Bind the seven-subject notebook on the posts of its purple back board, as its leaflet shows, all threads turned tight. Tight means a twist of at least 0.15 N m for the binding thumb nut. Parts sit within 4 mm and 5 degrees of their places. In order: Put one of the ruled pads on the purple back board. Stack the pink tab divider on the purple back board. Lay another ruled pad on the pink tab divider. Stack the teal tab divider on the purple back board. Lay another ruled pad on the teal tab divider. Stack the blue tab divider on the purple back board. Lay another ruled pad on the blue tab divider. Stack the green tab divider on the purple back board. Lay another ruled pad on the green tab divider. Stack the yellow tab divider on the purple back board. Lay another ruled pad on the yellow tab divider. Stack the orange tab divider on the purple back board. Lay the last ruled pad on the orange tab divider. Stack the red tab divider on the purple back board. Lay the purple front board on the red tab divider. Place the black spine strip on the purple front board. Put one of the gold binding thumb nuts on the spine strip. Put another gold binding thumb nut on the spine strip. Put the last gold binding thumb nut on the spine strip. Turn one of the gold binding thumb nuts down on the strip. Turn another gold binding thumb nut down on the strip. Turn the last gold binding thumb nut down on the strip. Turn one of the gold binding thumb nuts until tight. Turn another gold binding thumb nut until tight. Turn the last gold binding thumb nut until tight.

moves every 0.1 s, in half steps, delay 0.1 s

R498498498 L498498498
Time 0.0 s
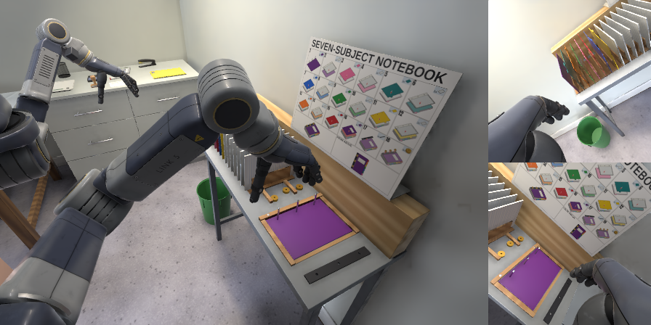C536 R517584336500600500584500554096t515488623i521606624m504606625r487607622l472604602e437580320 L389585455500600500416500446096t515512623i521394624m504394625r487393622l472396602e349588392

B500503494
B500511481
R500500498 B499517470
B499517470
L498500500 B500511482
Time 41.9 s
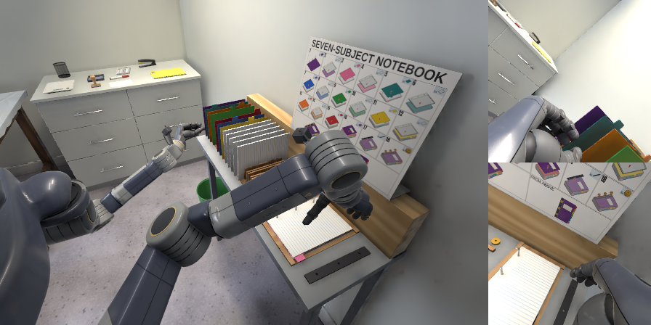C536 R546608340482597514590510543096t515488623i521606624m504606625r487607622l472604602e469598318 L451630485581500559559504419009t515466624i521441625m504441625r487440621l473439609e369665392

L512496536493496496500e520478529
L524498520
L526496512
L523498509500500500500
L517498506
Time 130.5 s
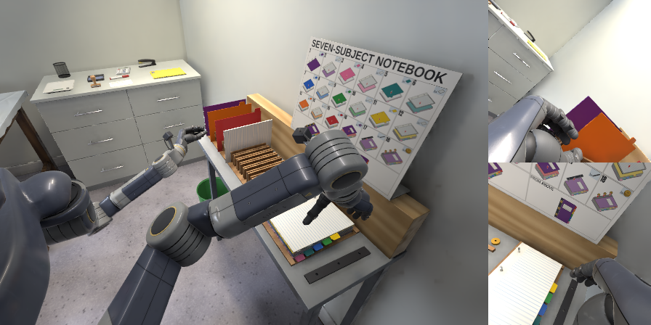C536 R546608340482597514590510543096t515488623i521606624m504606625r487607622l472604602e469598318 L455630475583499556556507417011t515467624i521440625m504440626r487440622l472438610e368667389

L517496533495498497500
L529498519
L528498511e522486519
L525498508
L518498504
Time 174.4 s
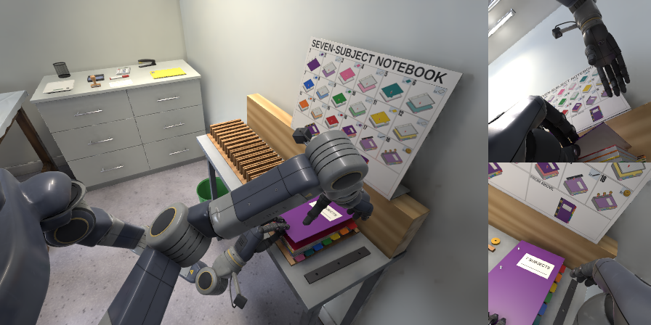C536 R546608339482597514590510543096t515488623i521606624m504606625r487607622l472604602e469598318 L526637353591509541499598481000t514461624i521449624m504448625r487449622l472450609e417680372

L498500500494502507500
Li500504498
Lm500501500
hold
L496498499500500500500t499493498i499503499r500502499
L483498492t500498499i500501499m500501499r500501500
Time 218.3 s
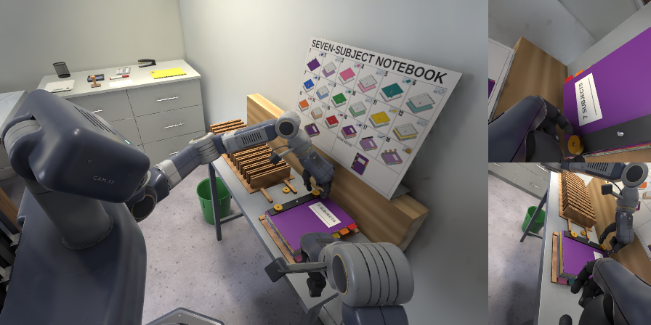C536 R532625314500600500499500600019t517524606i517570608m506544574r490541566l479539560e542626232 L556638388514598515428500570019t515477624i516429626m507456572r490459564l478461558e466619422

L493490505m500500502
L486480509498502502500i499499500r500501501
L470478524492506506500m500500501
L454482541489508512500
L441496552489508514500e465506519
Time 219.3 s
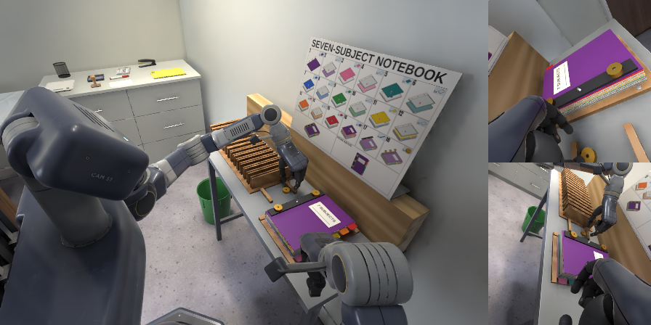C536 R532625314500600500499500600019t517524606i517570608m506544574r490541566l479539560e541626232 L537644403501600500436501577020t515477624i515428626m506457574r490460566l478461559e453626428

L493518503
hold
hold
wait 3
L498496500
hold
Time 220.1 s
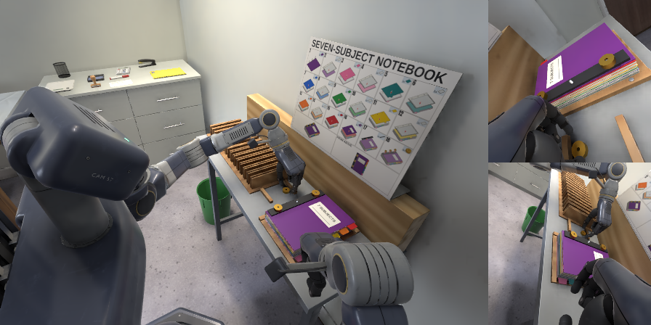C536 R532625314500600500499500600019t517524606i517570608m506544574r490541566l479539560e541626232 L536646404501600500436500577020t515477624i515428626m506457574r490460566l478461559e453628428

hold
hold
L498502502500500502500
L499506504
L499512504
L500516502
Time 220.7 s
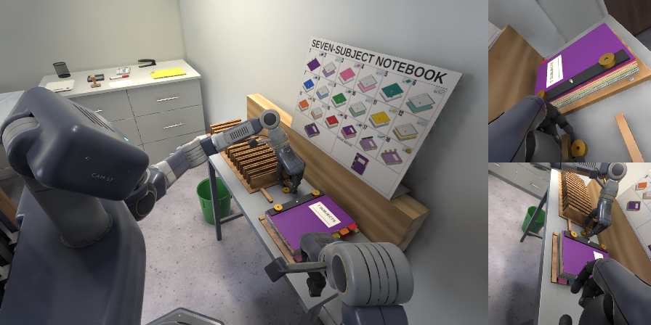C536 R532625314500600500499500600019t517524606i517570608m506544574r490541566l479539560e541626232 L536647404500600500436500577020t515477624i515428626m506457574r490460566l478461559e453628428

L498514502
L498508500
L498504500
hold
hold
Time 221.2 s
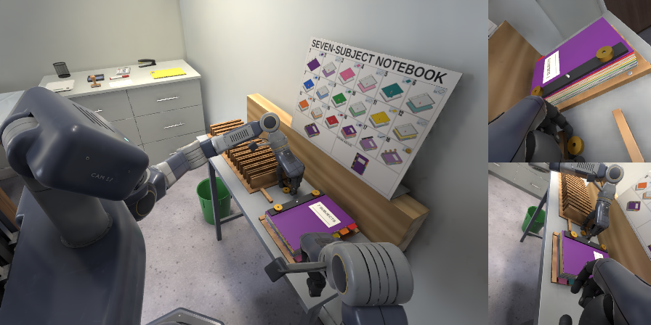C536 R532625314500600500499500600019t517524606i517570608m506544574r490541566l479539560e541626232 L536650405500600500436500577020t515477624i515429626m506457574r490460566l478461559e452630427

Lt500495500i500506500
hold
Li500507500
Lt500496500i501507499
Lt500496500i501508499
Lt500496500i501507500
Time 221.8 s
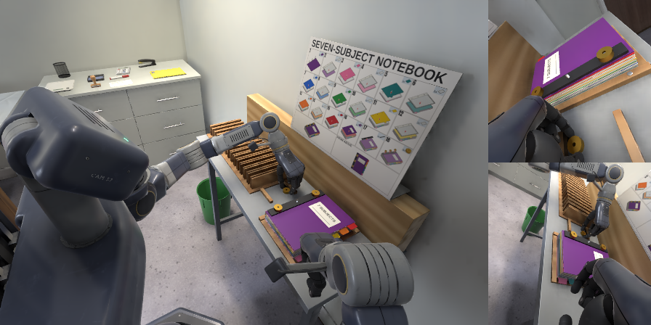C536 R532625314500600500499500600019t517524606i517570608m506544574r490541566l479539560e541626232 L536650404500600500436500577011t515472624i515435626m506457574r490460566l478461559e452630427

Lt500499499i500503499
Lt500498499i500503499m500500498r500499498l501500499
Lt500497499m500500497r500500497l501500498
Lt500495499i500504499l500500497
Lm500500498r500500498
hold
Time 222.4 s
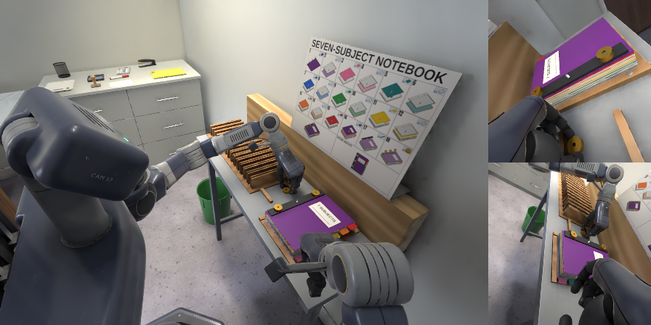C536 R532625314500600500499500600019t517524606i517570608m506544574r490541566l479539560e541626232 L536650404500600500436500577010t515471624i515436626m506456572r491460564l479461558e452630427

hold
L498488498
L500470492502500500500e508476502
L501446478502498498500e512462503
L502430464500496498500
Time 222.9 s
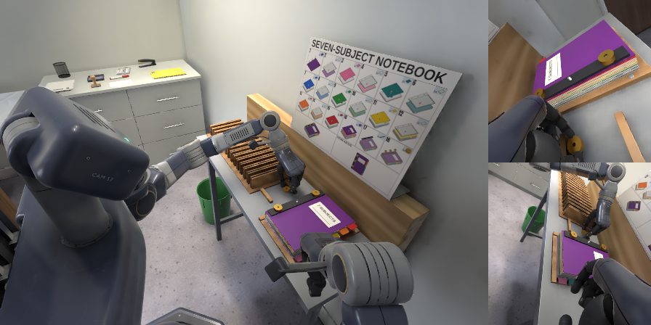C536 R532625314500600500499500600019t517524606i517570608m506544574r490541566l479539560e541626232 L536645403500600500436500576010t515471624i515436626m506456571r491460563l478461556e453625428

L505428450500494498500
L507436440500492500500
L508456430500492500500
L508476428500492500500e521480490
L507490442500492500500
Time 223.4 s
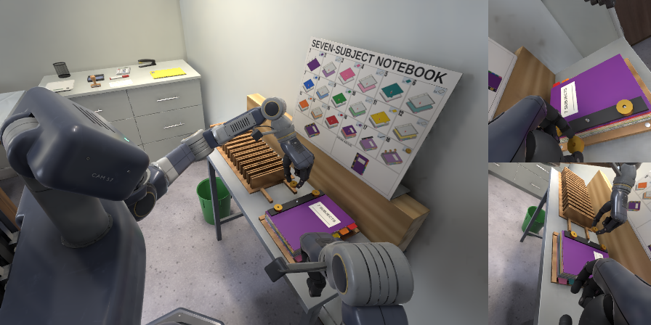C536 R532625314500600500499500600019t517524606i517570608m506544574r490541566l479539560e541626232 L539630387500600501431500572010t515471624i515436625m506456571r491460563l478461556e460617426

L503496460
L501498480498498500500
hold
hold
hold
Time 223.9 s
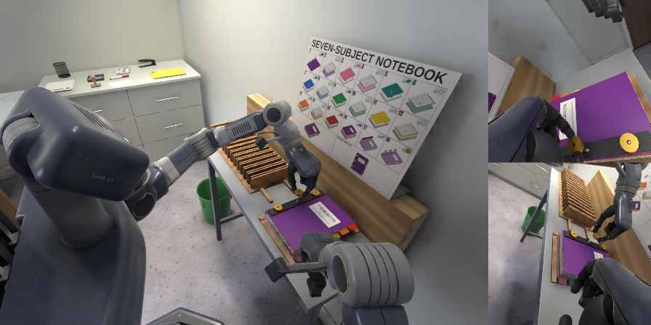C536 R532625314500600500499500600019t517524606i517570608m506544574r490541566l479539560e541626232 L540629380500600501428500570010t515471624i515436625m506456571r491460563l478461556e462616425

hold
hold
L498500502
hold
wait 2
L498510500
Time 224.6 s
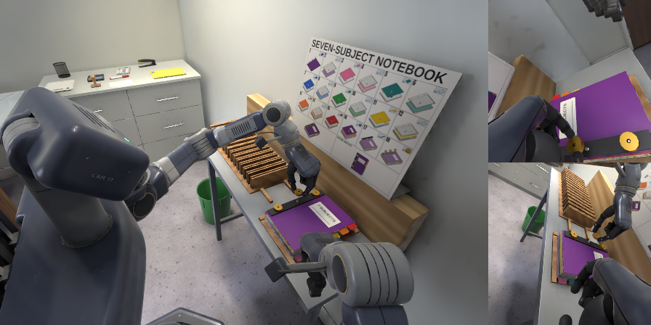C536 R532625314500600500499500600019t517524606i517570608m506544574r490541566l479539560e541626232 L540629380500600500428500570010t515471624i515436625m506456571r491460563l478461556e462616425

L498520498
L498526500
L498526500500500498500
L498522500
L498516500
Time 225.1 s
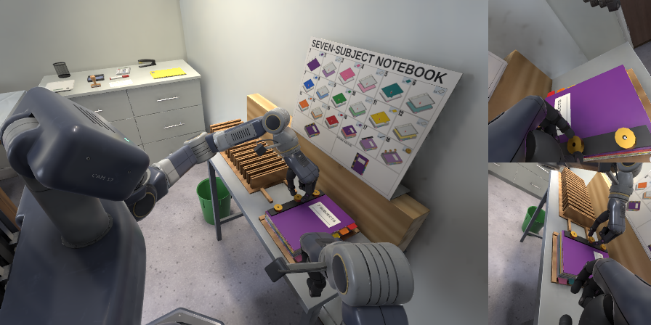C536 R532625314500600500499500600019t517524606i517570608m506544574r490541566l479539560e541626232 L540635380501600500428500570010t515471624i515436625m506456571r491460563l478461556e461620425

L498512500
L498508500
L498502500
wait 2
Lt500498500i500502500
Lt500499500i500500501
Lt500502500i500498500
Lt500503500i500497500
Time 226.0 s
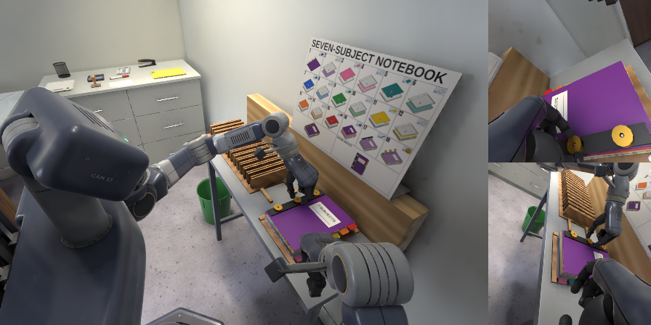C536 R532625314500600500499500600019t517524606i517570608m506544574r490541566l479539560e541626232 L540638380501600501428500570011t515472624i515435626m506456571r491460563l478461556e460623425

Lt500504500i500496499
Lt500508500i500491500m500500501r500500501l500500501
Lt500506500m500500502r500500502l500500502
hold
Lt500502500m500500502r500500502
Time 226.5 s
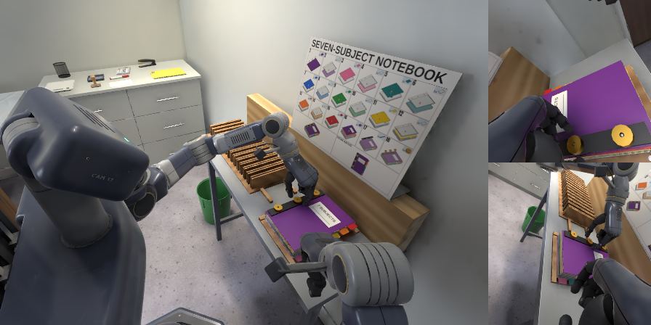C536 R532625314500600500499500600019t517524606i517570608m506544574r490541566l479539560e541626232 L540638380501600501428500570024t515480624i515426626m506456573r491460565l478461558e460623425

Lm500500502l501500501
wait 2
L498496500l500500501
L498492500
L498484500
L498478500e502482500
L497480497
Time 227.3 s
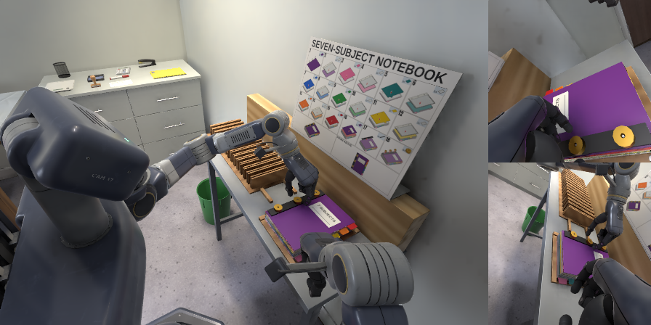C536 R532625314500600500499500600019t517524606i517570608m506544574r490541566l479539560e541626232 L540635380501600501428500570025t515481624i515426626m506456574r491460566l479461560e460620425

L498490500
hold
hold
hold
Lt500501500i499498500
Lt500507501i499491501
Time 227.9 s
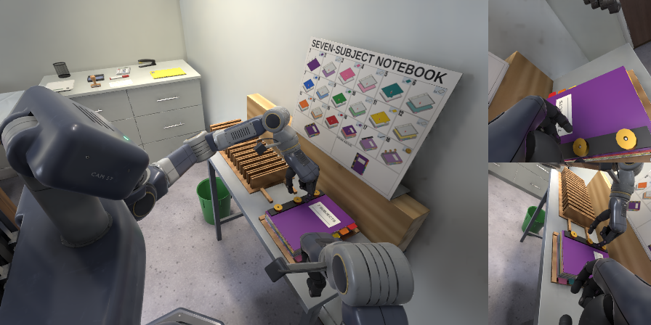C536 R532625314500600500499500600019t517524606i517570608m506544574r490541566l479539560e541626232 L540634380501600501428500570025t515481624i515426626m506456574r491460566l479461560e461619425

Lt500518501i499480500
Lt500526499i500475498
Lt501524498i501479497
hold
hold
